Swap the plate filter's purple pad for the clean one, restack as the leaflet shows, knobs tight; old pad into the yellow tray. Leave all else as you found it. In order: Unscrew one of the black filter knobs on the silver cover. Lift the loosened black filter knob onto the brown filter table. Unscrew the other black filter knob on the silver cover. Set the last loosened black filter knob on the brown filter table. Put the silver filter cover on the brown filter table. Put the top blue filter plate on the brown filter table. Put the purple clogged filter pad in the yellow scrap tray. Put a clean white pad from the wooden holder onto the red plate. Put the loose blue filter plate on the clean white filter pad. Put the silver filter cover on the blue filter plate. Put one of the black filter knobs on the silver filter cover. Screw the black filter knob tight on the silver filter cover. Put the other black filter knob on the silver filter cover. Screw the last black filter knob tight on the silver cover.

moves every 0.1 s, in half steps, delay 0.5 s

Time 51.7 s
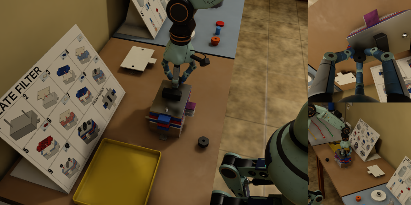C546 R518645416500600499410500457029t500478646i519510646m480511646e584532389

R497500501502392501500
R497498501501392498500
R498500499501394498500i486494494m513492494
R498500499500400500500
R498498499499438502500
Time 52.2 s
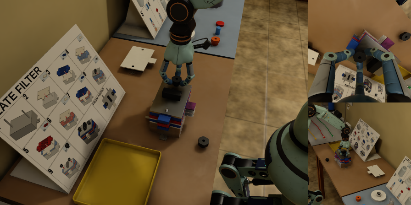C546 R518645416500600500491499400029t500478646i520511646m481512646e584532389

R498500499500478500500
hold
hold
R498500499501504503500t500505498i493496497m507496497
R498500499501510503500t500499500i499500500m501500500
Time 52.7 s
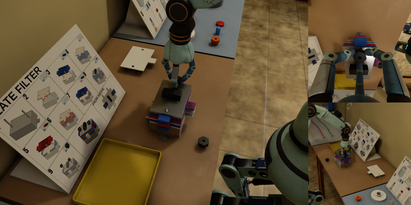C546 R518645416500600500576500435029t500478646i519511646m480512646e583532390

R498500499500524500500t500498500i502501500m498501500
R498500499500544500500t500496500i503502500m496502500
R500500500500576500500t500496500i503503500m496501500
R500500500500602500500
R500500500499614502500
